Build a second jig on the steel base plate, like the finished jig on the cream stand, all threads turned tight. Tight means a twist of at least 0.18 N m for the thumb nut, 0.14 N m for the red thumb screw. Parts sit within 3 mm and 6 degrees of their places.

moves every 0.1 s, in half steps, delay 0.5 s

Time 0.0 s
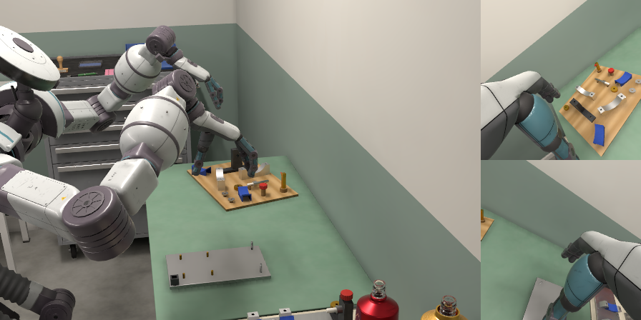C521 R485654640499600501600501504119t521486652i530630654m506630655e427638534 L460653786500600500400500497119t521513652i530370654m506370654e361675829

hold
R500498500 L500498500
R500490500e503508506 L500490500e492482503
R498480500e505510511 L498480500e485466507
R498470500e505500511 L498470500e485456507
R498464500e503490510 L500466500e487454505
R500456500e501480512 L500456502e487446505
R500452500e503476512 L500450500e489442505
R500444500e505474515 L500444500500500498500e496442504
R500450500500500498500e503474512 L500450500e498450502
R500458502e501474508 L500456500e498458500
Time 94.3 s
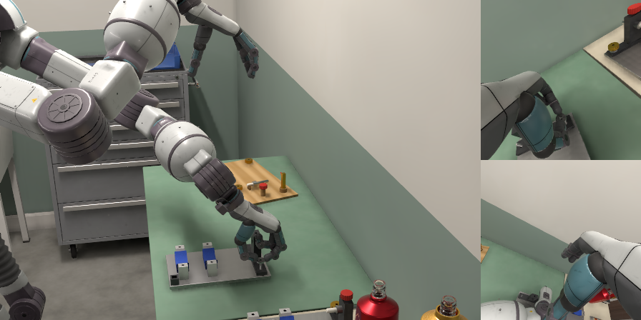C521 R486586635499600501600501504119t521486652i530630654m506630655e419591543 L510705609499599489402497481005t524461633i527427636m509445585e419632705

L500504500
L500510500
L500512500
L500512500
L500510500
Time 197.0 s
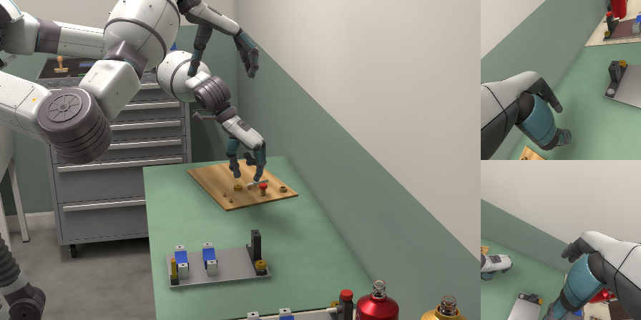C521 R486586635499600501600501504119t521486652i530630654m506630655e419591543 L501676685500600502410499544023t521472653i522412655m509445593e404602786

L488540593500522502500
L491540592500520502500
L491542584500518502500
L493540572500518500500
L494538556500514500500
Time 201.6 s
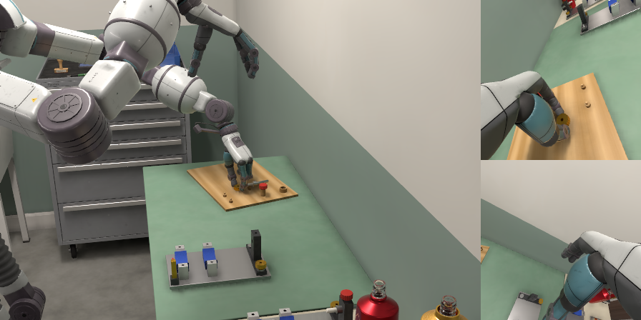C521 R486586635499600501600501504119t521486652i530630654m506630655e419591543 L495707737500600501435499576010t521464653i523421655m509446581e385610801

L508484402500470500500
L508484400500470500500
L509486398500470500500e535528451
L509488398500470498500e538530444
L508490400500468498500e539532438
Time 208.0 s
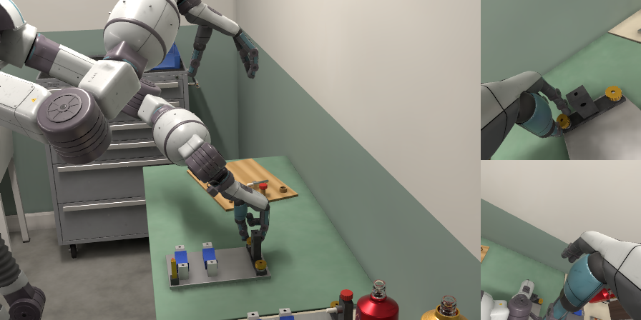C521 R486586635499600501600501504119t521486652i530630654m506630655e419591543 L504703638500600501402500482000t505456654i539428656m509445588e418631731

Lt514505500i487496500
Lt508498499i493503499
Lt504490498i498510498
Lt502487498i501513498
Lt499488498i502512498
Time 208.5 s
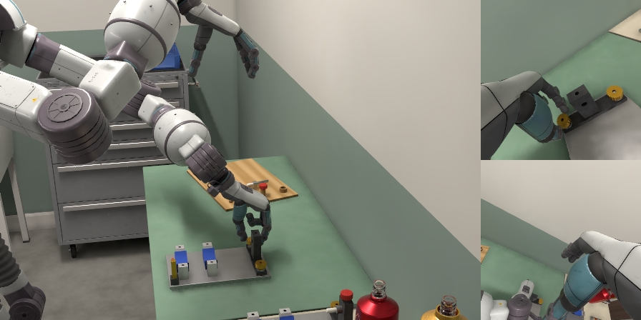C521 R486586635499600501600501504119t521486652i530630654m506630655e419591543 L504704639500600501402500482010t510464654i534420655m509445588e418631731

Lt498488497
Lt497488497i503512497
Lt497487497i505512497
Lt496486498i506513497
Lt496485498i505514497
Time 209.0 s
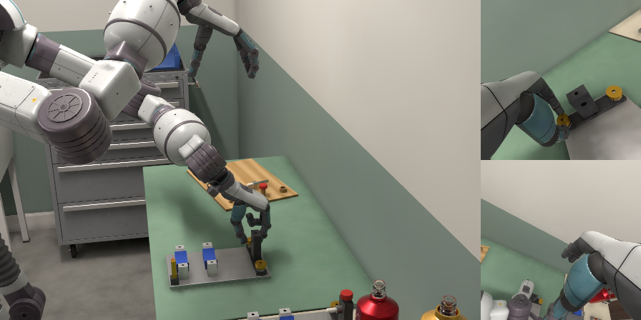C521 R486586635499600501600501504119t521486652i530630654m506630655e419591543 L504704638500600501402500482010t520464653i524422655m509445588e418631731

Lt497484498i503515496
Lt499484498i502515496
Lt501485498
Lt496497500i503503500
Lt495500500i504500500
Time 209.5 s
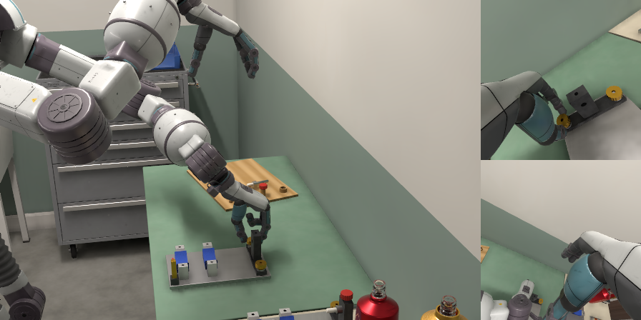C521 R486586635499600501600501504119t521486652i530630654m506630655e419591543 L504704638500600501402501482006t512461654i532424656m509445588e418631731

Lt496502500i504499500
Lt500505500i499495500
Lt509509500i492492500
Lt515510500i485491500
Lt516508499i485494499
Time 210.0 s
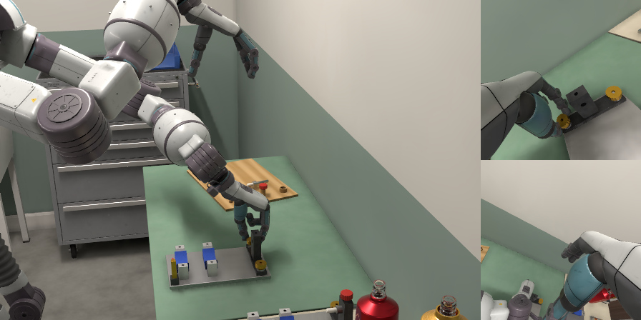C521 R486586635499600501600501504119t521486652i530630654m506630655e419591543 L504704638500600501402500481000t504457654i540427656m509445588e418631731

Lt510501499i490500499
Lt505493498i496508498
Lt502487498i500513498
Lt500487498i502513498
Lt499488498
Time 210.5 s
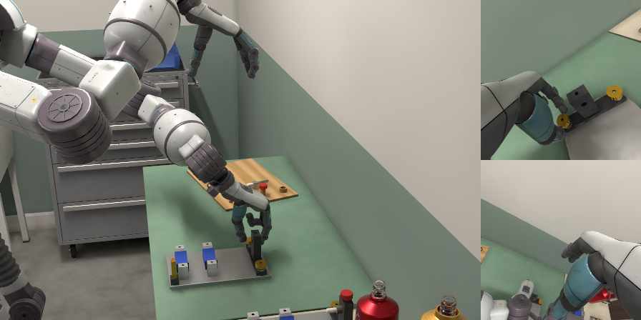C521 R486586635499600501600501504119t521486652i530630654m506630655e419591543 L504704638500600501402500482014t514466654i530419656m509445588e418631731

Lt498488498i504511497
Lt497487498i505512497
Lt496486497i505513496
L500502500t496485498i505513497
Lt497485498i504514497
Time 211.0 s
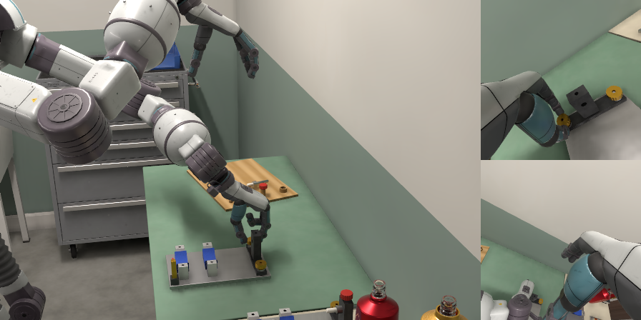C521 R486586635499600501600501504119t521486652i530630654m506630655e419591543 L504704638500600501402500482010t520464653i524422655m509445588e418631731

Lt499484498i503515497
Lt501485498i501515496
Lt496496500i503504500
Lt496499500i504501500
Lt495501500i504499500
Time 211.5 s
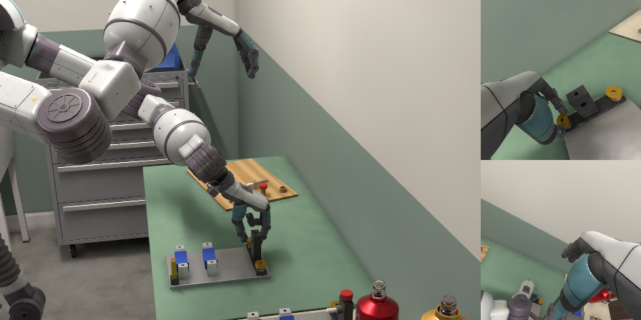C521 R486586635499600501600501504119t521486652i530630654m506630655e419591543 L504704638500600501402500482005t510460653i533425656m509445588e418631731

Lt499504500i501497499
Lt506508500i495493500
Lt513510500i488490500
Lt516509500i484492500
Lt512504499i488497499
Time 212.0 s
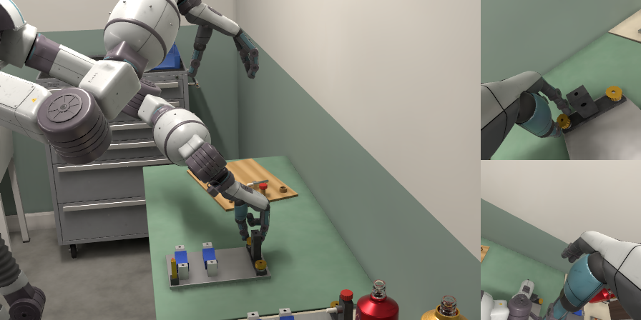C521 R486586635499600501600501504119t521486652i530630654m506630655e419591543 L504704638500600501402500482000t503457653i541428656m509445588e418631731

Lt507496499i494505499
Lt504489498i499511498
Lt503486498i501513498
Lt499488498i502512498
Lt498488497i503512497
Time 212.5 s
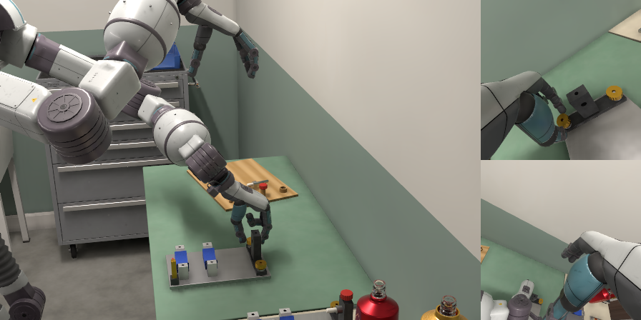C521 R486586635499600501600501504119t521486652i530630654m506630655e419591543 L504704638500600501402500482016t518467653i525418655m509445588e418631731

Lt497487497i504512497
Lt497486497i505512496
Lt496485498i505513497
Lt497484498i505514497
Lt498484498i504514497
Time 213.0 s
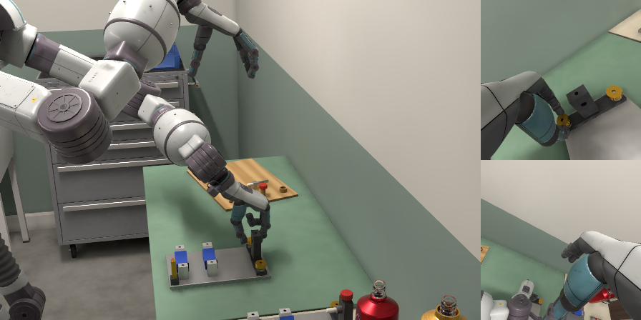C521 R486586635499600501600501504119t521486652i530630654m506630655e419591543 L504704638500600501402501482010t519464653i524422655m509445588e418631731

Lt500484498i502515496
hold
Lt496498500i503502500
Lt495501500i504499500
Lt496503500i503498500
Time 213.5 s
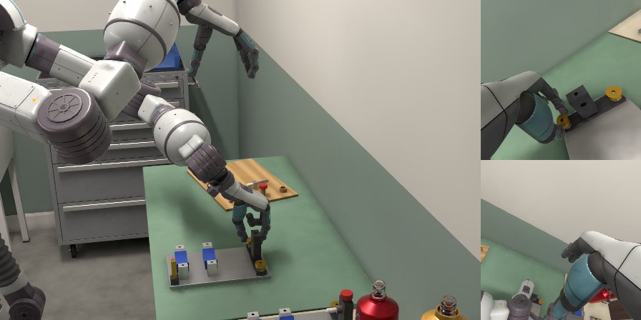C521 R486586635499600501600501504119t521486652i530630654m506630655e419591543 L504704638500600501402501482003t509459653i535426656m509445588e418631731

Lt502507500i498494500
Lt510509500i490491500
Lt516510500i485491500
Lt515506500i486495500
Lt510499499i492502499
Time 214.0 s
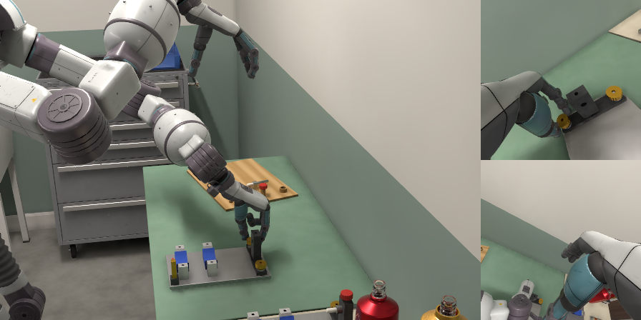C521 R486586635499600501600501504119t521486652i530630654m506630655e419591543 L504704638500600501402500481001t502457653i541428655m509445588e418631731

Lt505491498i498509498
Lt502487498i500513498
Lt499487498i501512498
Li502512497
Lt498487497i504512497
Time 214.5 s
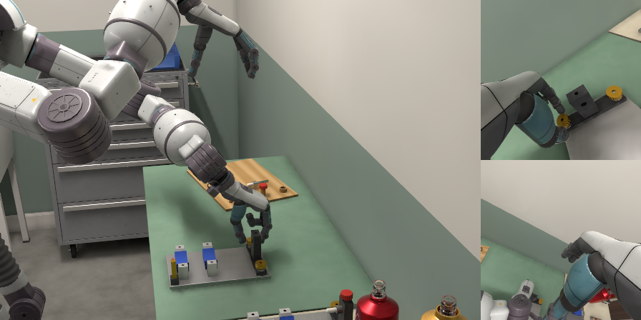C521 R486586635499600501600501504119t521486652i530630654m506630655e419591543 L504704638500600501402500482015t520467653i524418655m509445588e418631731

Lt497487497i505512496
Lt496486497i505513496
Lt496485498i505513497
Lt497484498i504514497
Lt499484498i503514497
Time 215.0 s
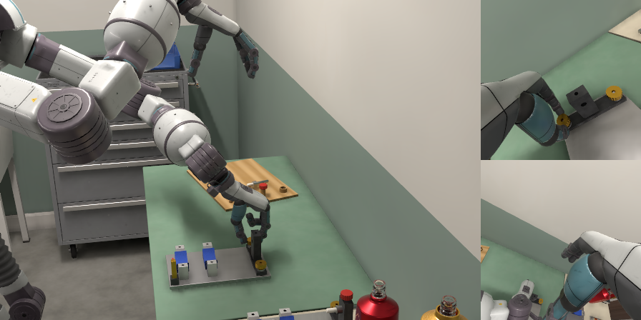C521 R486586635499600501600501504119t521486652i530630654m506630655e419591543 L504704638500600501402501482010t519464653i525422655m509445588e418631731

Lt501485498i501514496
Lt496497500i503503500
Lt495500500i504500500
Lt495501500i504499500
Lt499504500i500496500
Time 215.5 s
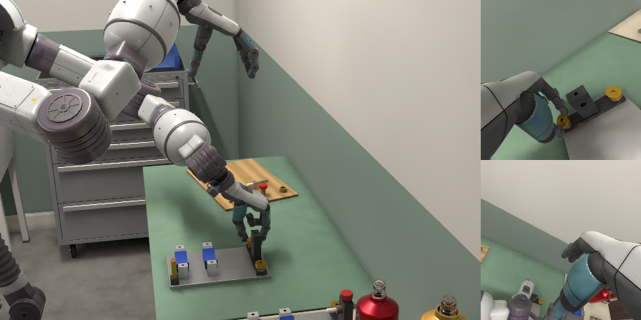C521 R486586635499600501600501504119t521486652i530630654m506630655e419591543 L504704638500600501402500482002t508459653i536426655m509445588e418631731

Lt507508500i493492500
Lt515510500i487491500
Lt517509500i485493500
Lt512503499i490499499
Lt506494499i495506499
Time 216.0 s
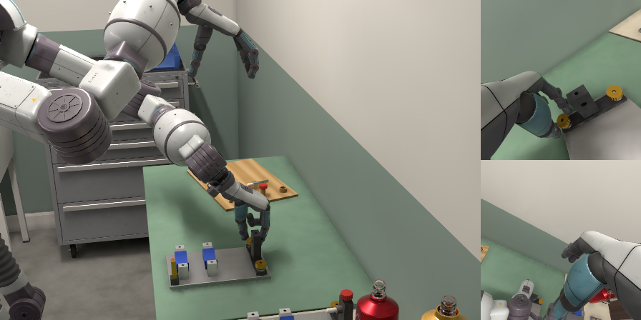C521 R486586635499600501600501504119t521486652i530630654m506630655e419591543 L504704639500600501402500481002t502458653i541427655m509445588e418631731

Lt502488498i499512498
Lt502487498i501512498
Lt499488497i502512497
Lt497488497i503512497
Lt496487498i504512497
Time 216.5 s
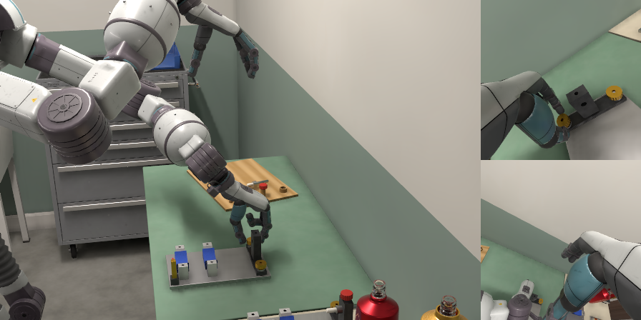C521 R486586635499600501600501504119t521486652i530630654m506630655e419591543 L504704638500600501402500482013t521466653i524420655m509445588e418631731

Lt496486498i505513497
Lt497485498i506513497
L500502502t497484498i505514497
Lt499484498i504515497
Lt500484498
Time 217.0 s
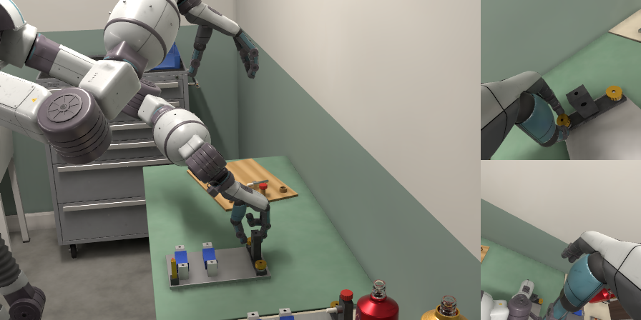C521 R486586635499600501600501504119t521486652i530630654m506630655e419591543 L504704638500600501402500482010t517464653i525422655m509445588e418631731

Li499514496
Lt495499499i503501499
Lt495501500i505499500
Lt497503500i503497500
Lt504507500i497493500
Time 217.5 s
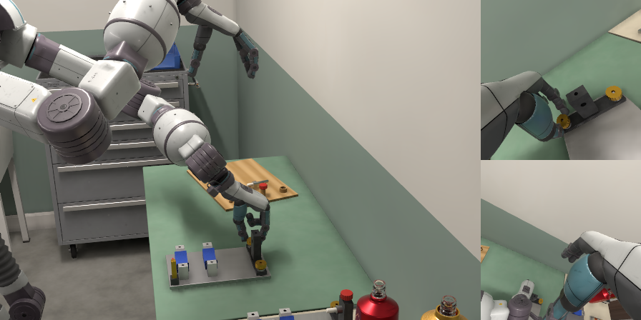C521 R486586635499600501600501504119t521486652i530630654m506630655e419591543 L504704638500600501402500482001t507458654i537427656m509445588e418631731

Lt512510500i489491500
Lt516510500i484491500
Lt514505500i487496500
Lt508498499i493503499
Lt504490498i498510498
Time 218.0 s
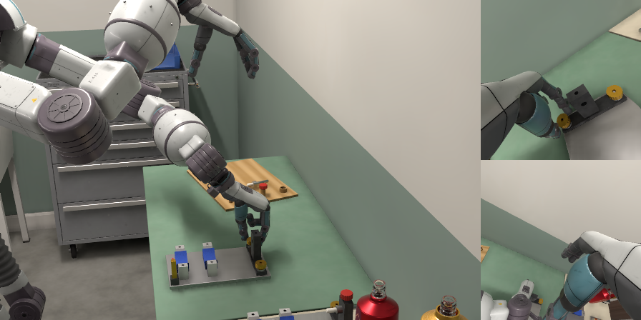C521 R486586635499600501600501504119t521486652i530630654m506630655e419591543 L504704639500600501402500481003t503459653i541425655m509445588e418631731

Lt502486497i500513497
Lt499487498i501512498
Lt498488498i503512498
Lt497487498i504512497
Lt496486497i505512496
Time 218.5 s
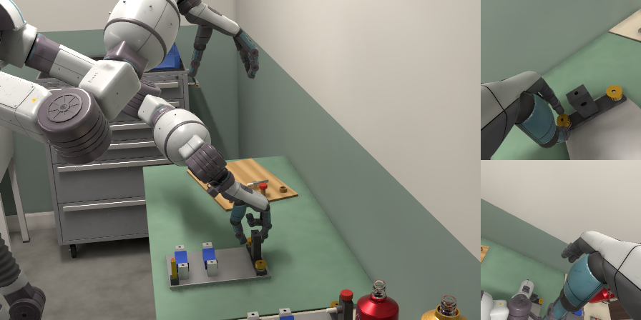C521 R486586635499600501600501504119t521486652i530630654m506630655e419591543 L504704638500600501402500482012t521465653i524421655m509445588e418631731

Lt496485497i505513496
Lt497485498i505514497
Lt498484498i504514497
Lt500484498i503515496
Lt501485498i500514496
